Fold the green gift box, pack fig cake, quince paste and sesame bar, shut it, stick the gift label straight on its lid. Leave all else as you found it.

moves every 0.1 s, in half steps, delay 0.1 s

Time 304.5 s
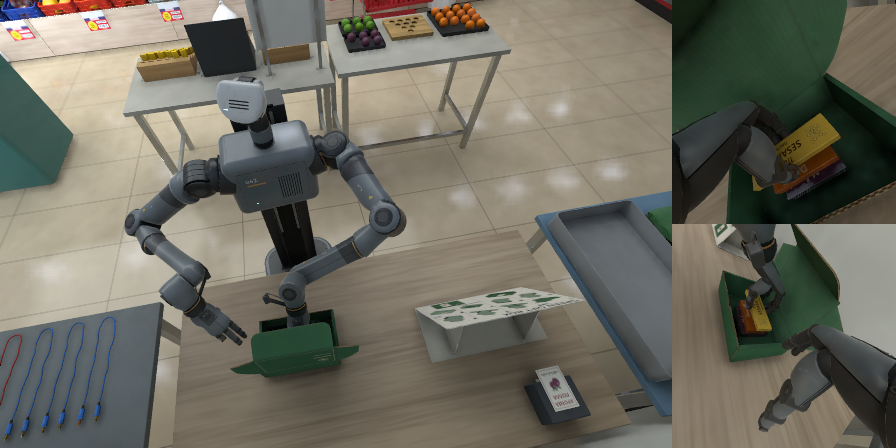C557 R403762323500600500581500441096t516487622i529606624m506607625r487540567e325728403 L458781318500600501484499599040t516483624i526427624m506427625r486458557e530697381

L499518501
L500512500
L501508501
hold
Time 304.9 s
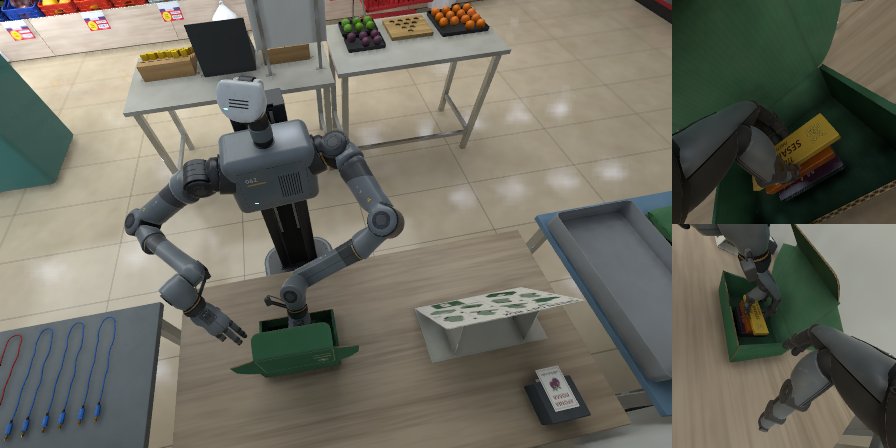C557 R403762324500600500581500441096t516487622i529606624m506607625r487540567e325728403 L458785318500600500484500599040t516483624i526427624m506427625r486458557e529700381

hold
Li499509499m500508498
L499498501t501491499i500504499m500504499
L500496500t500501500i500500499m500501500
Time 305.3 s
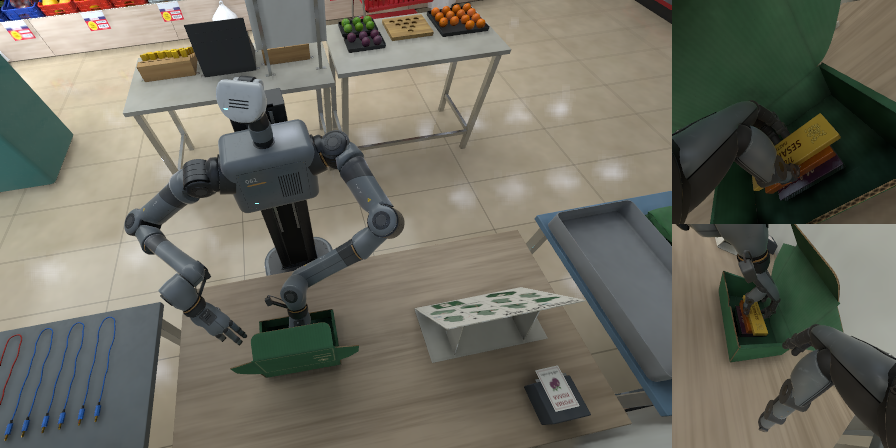C557 R403762324500600500581500441096t516487622i529606624m506607625r487540567e325728403 L458786318500600500484500599040t516483624i526427625m506427625r486458557e529700381

Li500499500m500499500
L500498500t500501500i500498500m500498500
Lt500501500i500498500m500497500
Lt500503500i500497500m500497500
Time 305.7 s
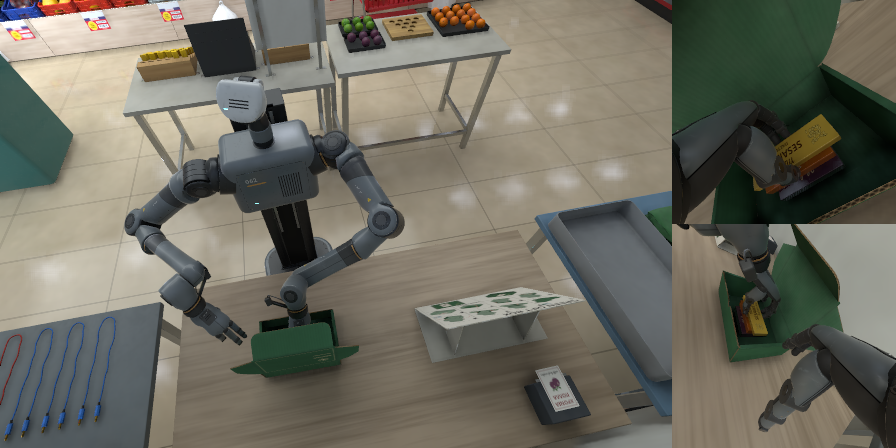C557 R403762324500600500581500441096t516487622i529606624m506607625r487540567e325728403 L458785318500600500484500599044t516485624i526425624m506424625r486458557e529700381

Lt500507500i501492500m500492500r500501504
Lt500505500r500502506
Lr500502507
Lr500501505
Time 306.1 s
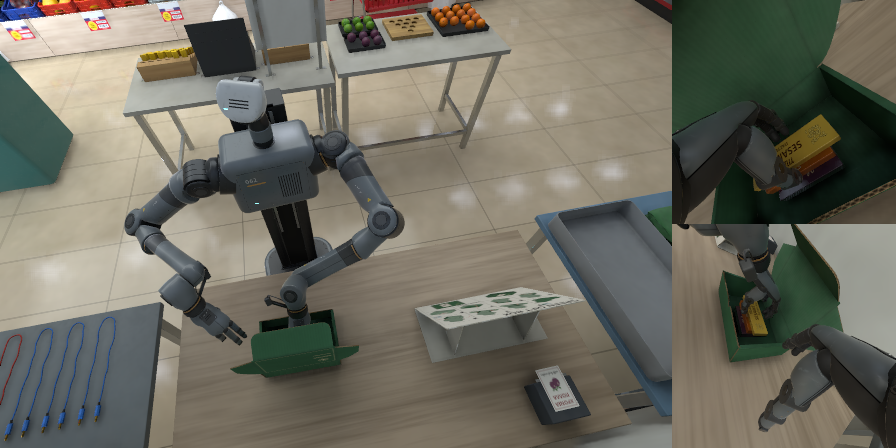C557 R403762324500600500581500441096t516487622i529606624m506607625r487540567e325728403 L457785318500600500484500599057t516491624i527417624m506417625r487459562e529700381

L500498500t501500500r500500503
L500488500r500500502
L501474501
L502454504
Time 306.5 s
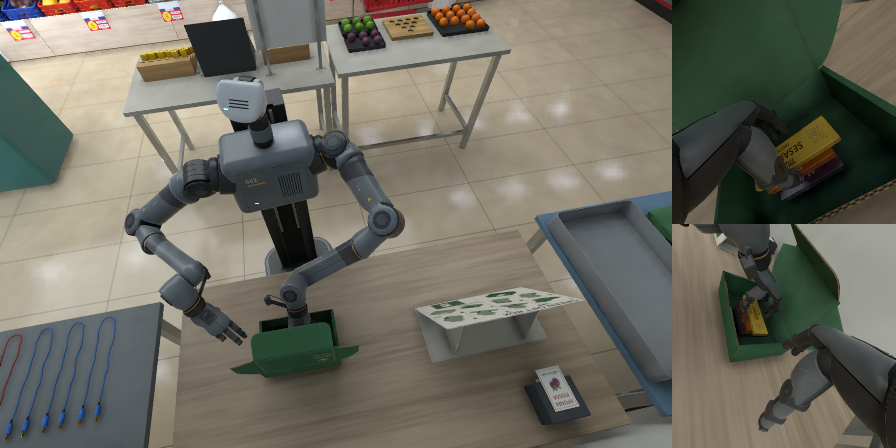C557 R403762324500600500581500441096t516487622i529606624m506607625r487540567e325728403 L458784318500600500484500599058t517491624i527417624m506416625r487460566e529700381

L503438508e514458502
L504430510
R500498500499498499500t500503501i500498501m500497500 L506432511500504500500t500497500i500503500m500503500
R500488494490482496500t500508502i499492501m500491500 L514454511493520496500t500495500i500505500m500505500
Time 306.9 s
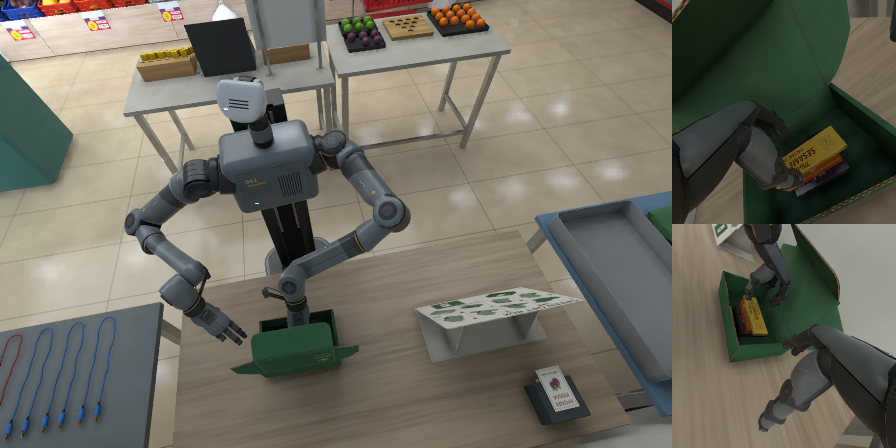C557 R403762324500600500581500441096t516487622i529606624m506607625r487540567e325728403 L458770320500600500484500599058t517491624i527417624m506416625r487460566e532692382

R501476487480464495500t500512502i499489501m500488500 L526476511484534493500
R500472483476458493500t500511501i499488500m500488500 L533486512483542492500m500502500e550478537
R498472482477456492500t500511500i499489500m500488500 L536488512481544493500t500488499i500506500m500506499r500500498
R497474483477456492500t500509500i499489500m500488500 L536488512480544492500t500499500i500501501m500501500r500500501
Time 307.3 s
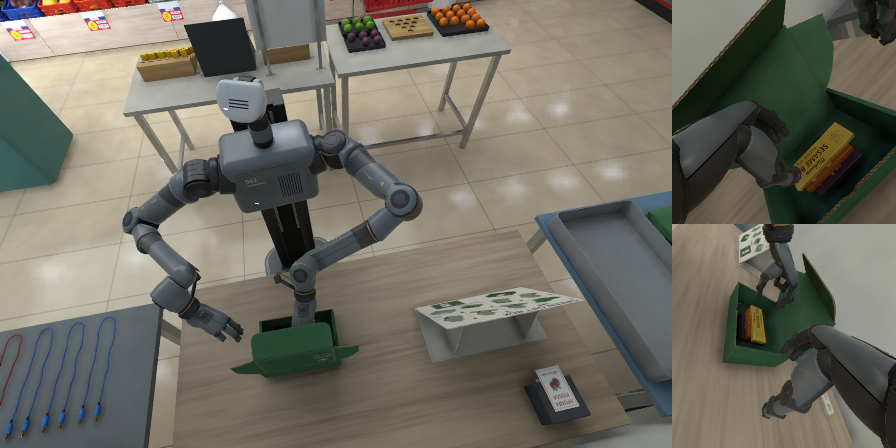C557 R403757320506599487593489464075t517500624i528592625m506592624r487540567e324727403 L464764322503599488510511599048t517486624i526421624m506421625r487460566e541687388

R495474482477456492500t500510500i499489500m500488500 L534490513480544492500t500501500i500499500r500500501
R494474480477458492500t500510500i500496500m500495500 L533488512481544493500
R490476479476456493500i500496500m500496500 L533488512481544493500m500499500
R488476478476456493500t500505499i500495499m500496499r500500499 L533488512481544493500e538492556
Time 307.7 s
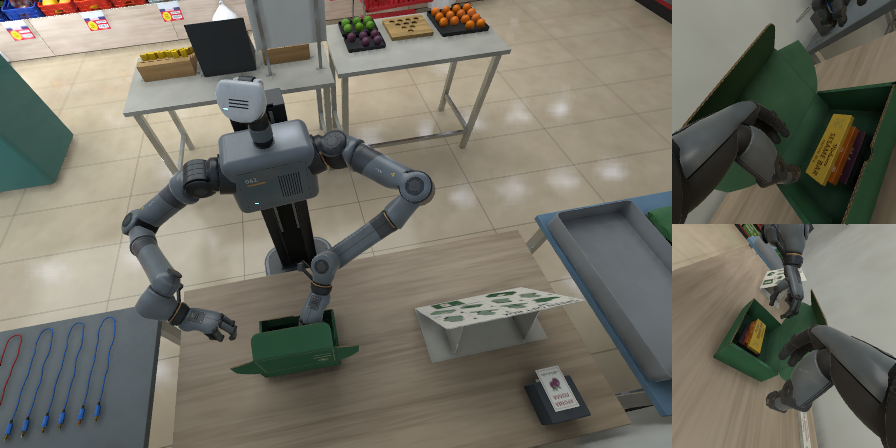C557 R403751316519595474598480499052t517513624i527581625m506581625r487540567e325727401 L471762324503596472542524587046t517484624i526422624m506422625r487460567e551685400

R487478479477456492500t500499500i500498500m500498500r500500501 L534486511480544492500
R485480478477456492500t500503500i500498500m500498500r500500501 L536486509480544492500
R484482476476458493500t500501500i500501500m500501500 L534488511481544493500
R482482475476458493500t500501500 L537488510481544493500
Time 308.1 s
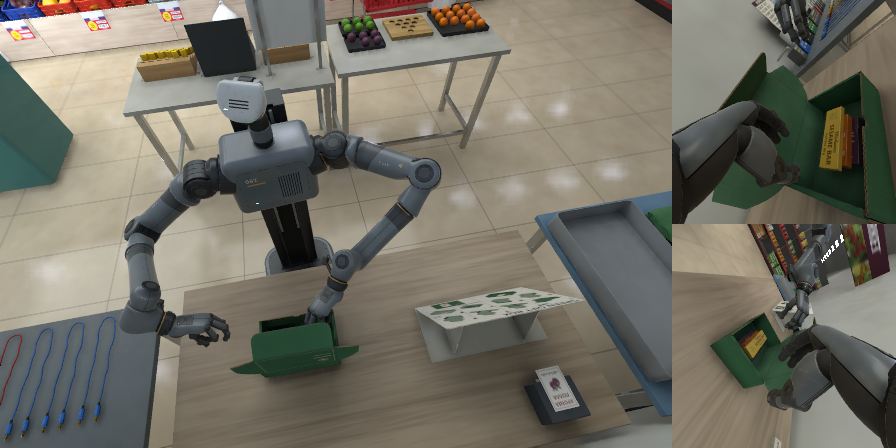C557 R400747311534587466591478534045t517516624i526578625m506578624r487540567e328728395 L478758326497591458570532564046t517485624i526422624m506422625r487460567e559685412

R484482474477456492500t500499500m500501500 L537488510481544493500
R488484472476456493500 L537490510481544493500
R492484470476456493500 L537490508481544493500
R498488470477458495500 L538488506479544493500
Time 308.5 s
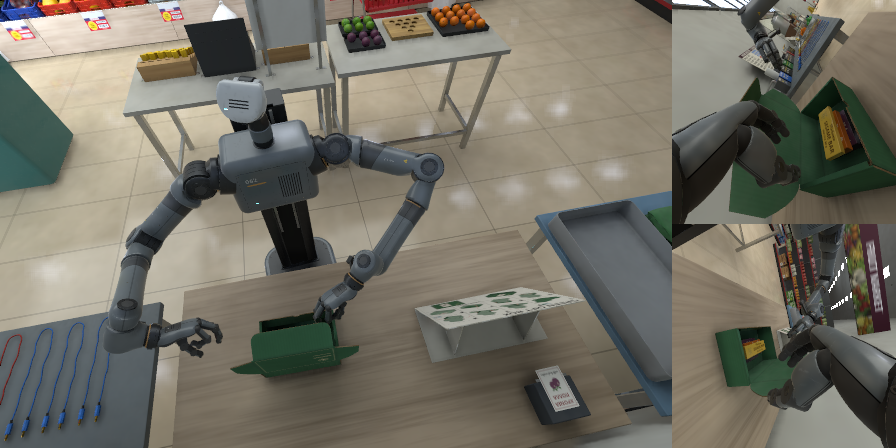C557 R398743305551578465573482566046t517515624i526579624m506579624r487540567e333729386 L486756328487585448588533533046t517485624i526422624m506422625r487460567e564693425

R506492470477458495500 L537486505479544493500
R515496473476456493500 L537486502481544493500
R523502475477456492500e531478450 L537484499481544493500
R526508478477458492500e522464454 L535484495481544493500
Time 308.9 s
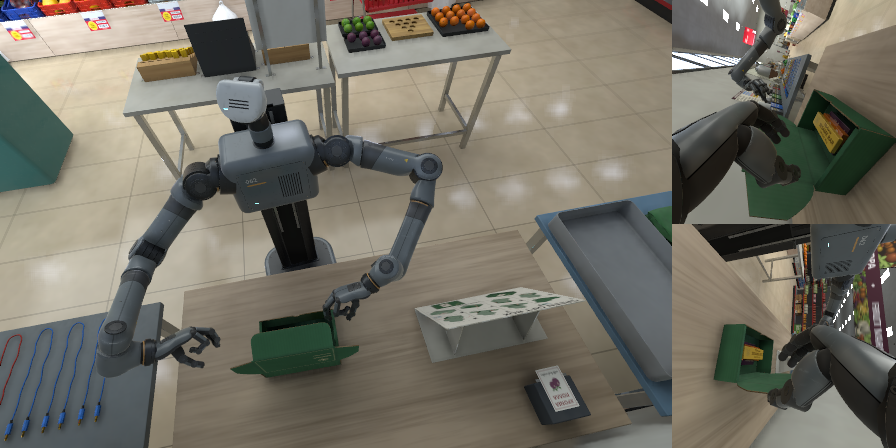C557 R401741299566569471547492588047t517515624i526579624m506579624r487540567e340727374 L494753329474577442595530497046t517485624i526422624m506422625r487460567e564700431

R524510481477462495500e517462459 L534486494481544493500
R525514485484472496500e522478468 L532484489480544492500
R527516487491486497500 L532484484480544492500
R527516489 L529484478481544493500
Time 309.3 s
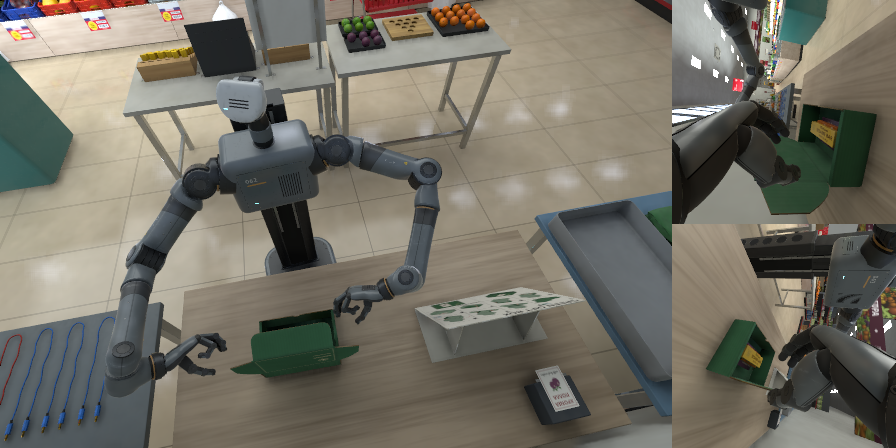C557 R407743296575563480523503597047t517515624i526579624m506579624r487540567e345720365 L501750328458570443590521461046t517485624i526422624m506422625r487460567e563701426

R527518489 L526486475481542493500
R525518491 L525486471480542492500
R527520492t500503500i500498500m500498500 L523486470480544489500
R530524492t500505500i500495500m500495500 L520486467481544491500
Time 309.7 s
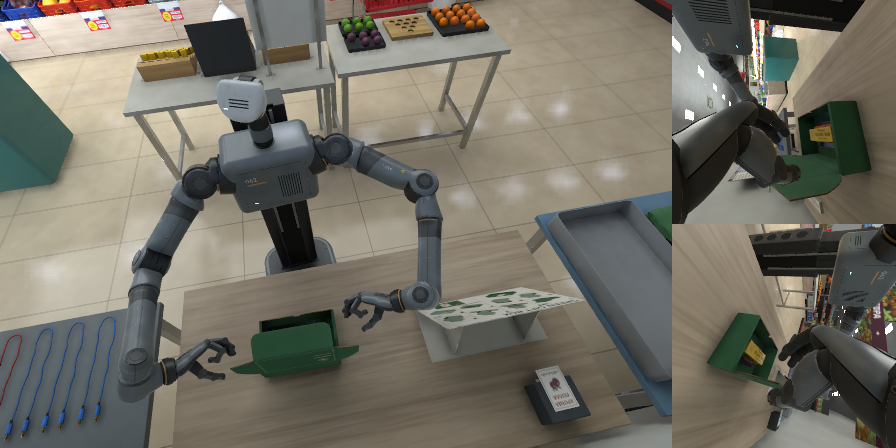C557 R412747294575563480522504597046t517515624i526578624m506579624r487540567e350721362 L507747323444565449573509432046t517485624i526422624m506422625r487460567e559702415

R532526492 L519488466483540492500
R527522492t500504499i500499500m500499500r500500499 L513492463487528493500
R518516495t501513498i500495500m500495499r500500497 L508496463493514496500
R510508498t500503500i500499500m500499500r500500499 L499498463497506497500
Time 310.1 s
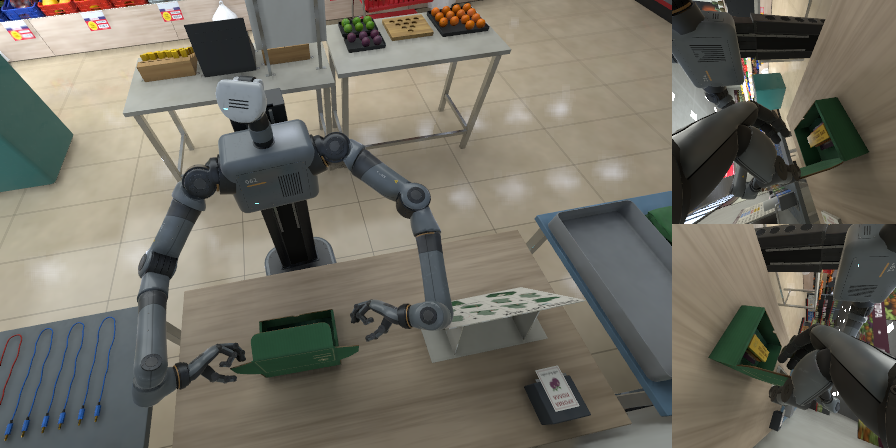C557 R419753292575563480522504597036t517521623i526574624m506574624r487540567e354723360 L510745316435562457553497415046t517485624i526422624m506422625r487460567e551701401

Rt501508498i500495499m500495499r500500498 L492504465
Rt500493501i500501500m500501501r500500502 L485512469
L482518472
Rt499493501 L480518475
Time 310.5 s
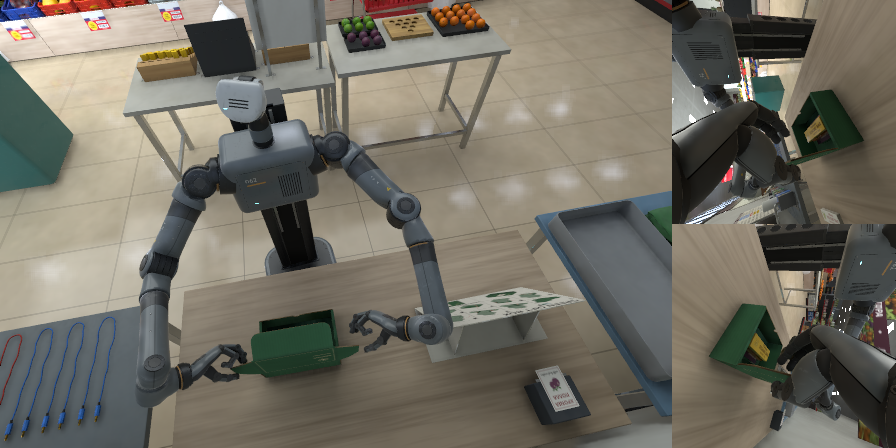C557 R419753292575563480523504597030t517525623i526571624m506571624r487540566e355723360 L508747309434563458551496414046t517485624i526422624m506422625r487460567e543702392

Rm500501500 L478518479t500497500i500502500m500503500
L483516486t500495500i500504500m500505500
L488512492i500504500
L489512495t500496499i500502500
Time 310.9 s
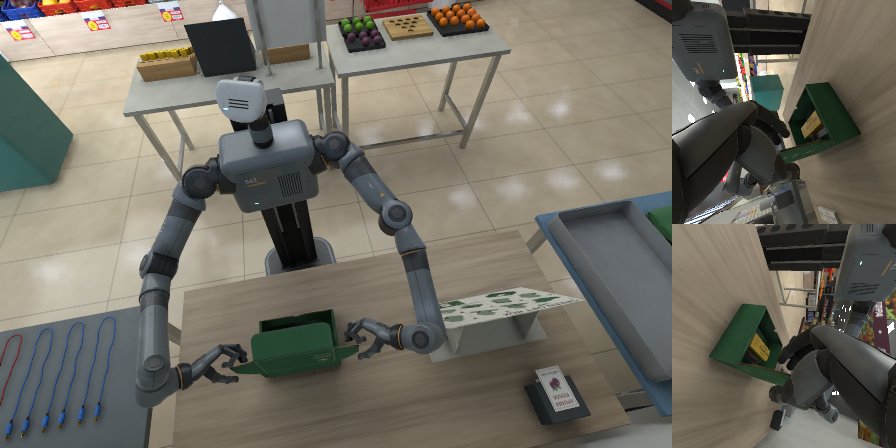C557 R419753292575563480523504597036t517520623i526573624m506573625r487540567e355723360 L504750305435563458551496414040t517481624i526424624m506425625r487460567e536704387

L487512493t501488498i500505499m500505498r500500498
L491508495t500499500i500501500m500502500r500500499
Lt499503501m500499501r500500501
Lt499506501m500497501r500500501
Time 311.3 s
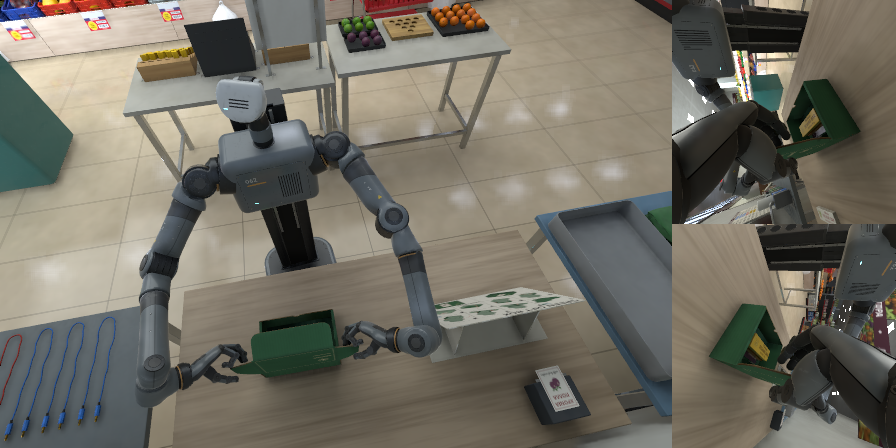C557 R419753292575563480523504597036t517520623i526573624m506573624r487540567e355723360 L502752304435563458552496414031t517475623i526427624m506429624r487460566e534705386

hold
Rt500503500i500498500m500497500 Lt500497500i500502500m500504500
Rt500505500i500496500m500495500 Lt500494500i500504500m500505500
Ri500496500m500495500 Lm500506500
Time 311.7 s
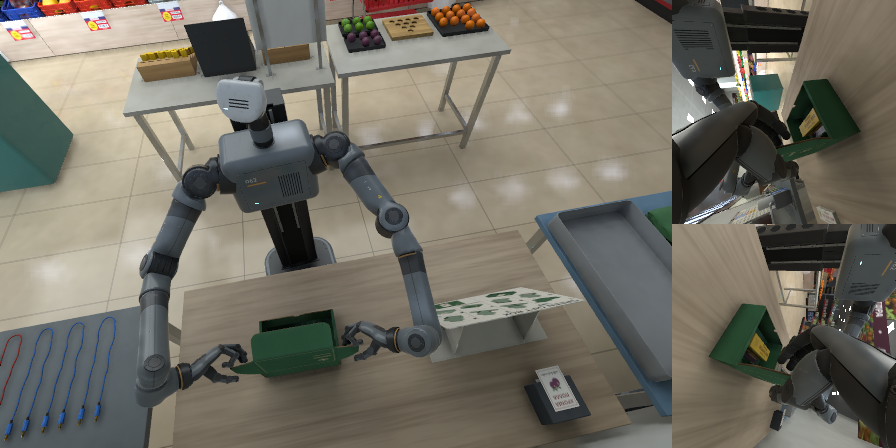C557 R419753292575563480523504597033t517522623i526572624m506571625r487540567e355723360 L502752304435563458552496414033t517478624i526428624m506429625r487460567e534705386

Rt500504500i500496500m500495500 Lt500495500i500504500m500506500
Rt500504500i500496500m500495500 Lt500496500i500504500m500506500
Ri500496500m500495500 Lt500496500i500504500m500506500
Rt500503500i500496500m500495500 Lt500496500i500504500m500506500
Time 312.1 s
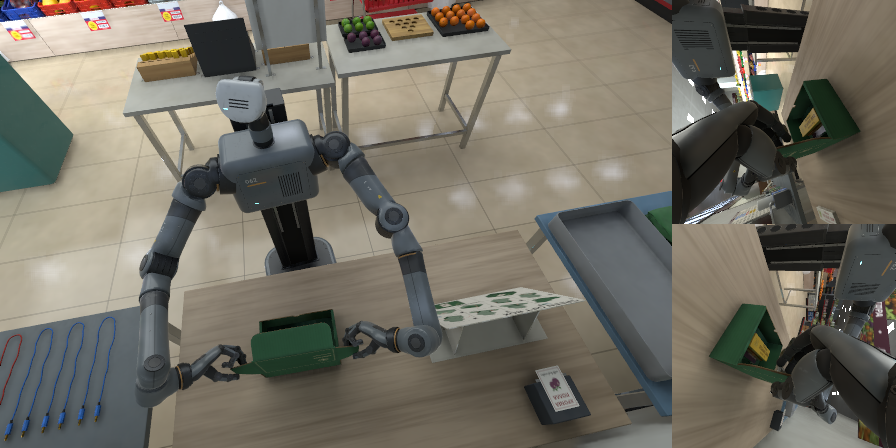C557 R419753292575563480523504597021t517527623i525566624m506565625r487540567e355723360 L502752304435563458552496414020t517471624i525433624m506436625r487460567e534705386

Rt500504500i500496500m500495500 Lt500496500i500504500m500506499
Rt500504500i500496500m500495500 Lt500496500i500504500m500506499
Rt500504500i500496500m500495500 Lt500496500i500504500m500501499
Rt500504500i500496500m500495500 Lt500496500i500504500
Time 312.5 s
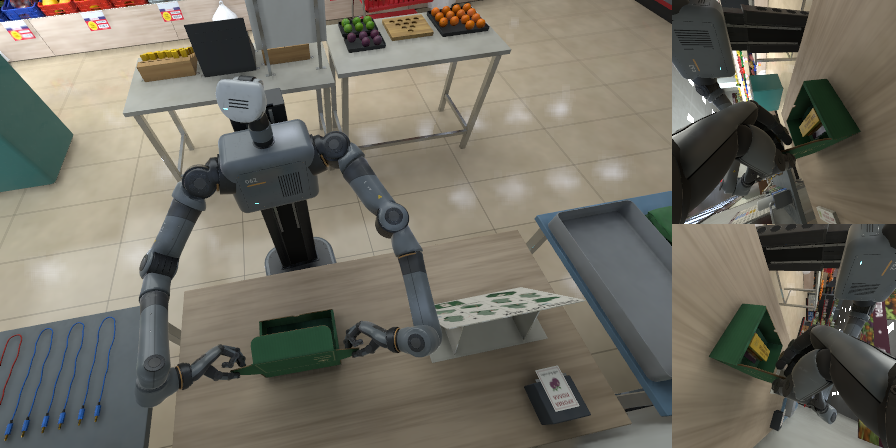C557 R419753292575563480523504597012t517531623i525561624m506558625r487540567e355723360 L502752304435563458552496414010t517467624i525438624m506443625r487460567e534705386

Rt500504500i500496500m500495500 Lt500496500i500504500m500499500
Rt500504500i500495500m500495500 Lt500495500i500504500
Rt500499500i500495500m500500499 Lt500500499i500505500
Ri500495500 Lt500501500i500505500
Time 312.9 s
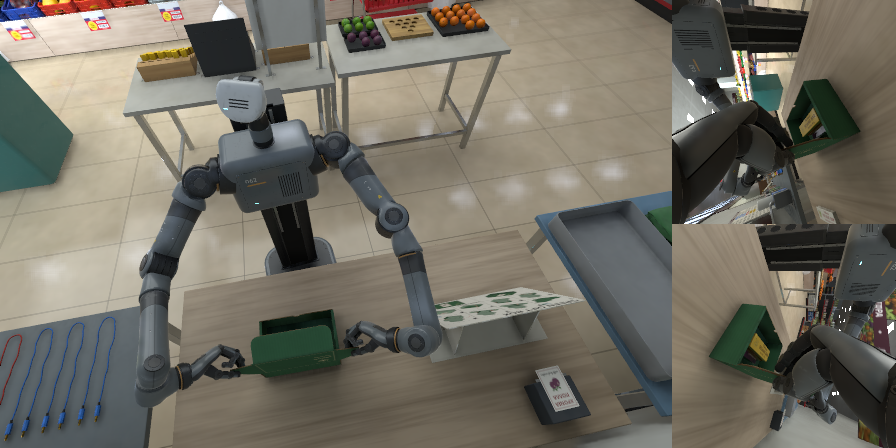C557 R419753292575563480522504597005t517534624i524556625m506555626r487540567e355723360 L502752304435563458552496414004t517463624i524443625m506441625r487460567e534705386

Rt501508498i500498499m500495498r500500499 Li500505500
Rt502521493i499493496m500488495r500500497 Lt501492498i500502499m500503499
Rt504532486i499488493m500483491 Lt503478492i499507496m500509496r500500497
Rt504532484i499486493m500481489r500500497 Lt504468485i499513493m500514493
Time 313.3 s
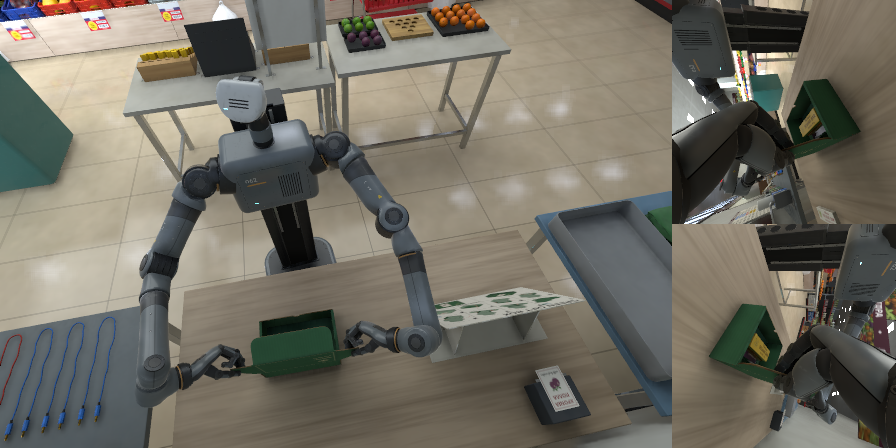C557 R419753292575563480522504597000t517537623i524552623m506554625r487540565e355723360 L502752304435563458552496414001t517462623i524446625m506443624r487460567e534705386

Rt504530485r500500497 Lt504469484i499516492m500514492r500500497
R500498500500502500500r500500497 L500500500500496500500i499517492m500515492r500500497
R499500504500516500500r500500497 L499500504500484500500r500500497
R499500510500530500500r500500497 L499502510499470501500r500500497
